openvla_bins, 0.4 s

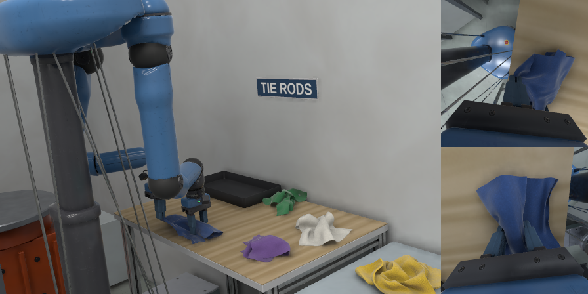R -78 291 1826, 9 97 21, -79 20 -58, 39. L -216 246 1849, 3 99 17, 80 -12 59, 2. Base. Camera 1544, -9 -97 -22

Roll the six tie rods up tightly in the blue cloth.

128 128 128 128 128 128 92 125 143 126 118 127 141 9 128 128 128
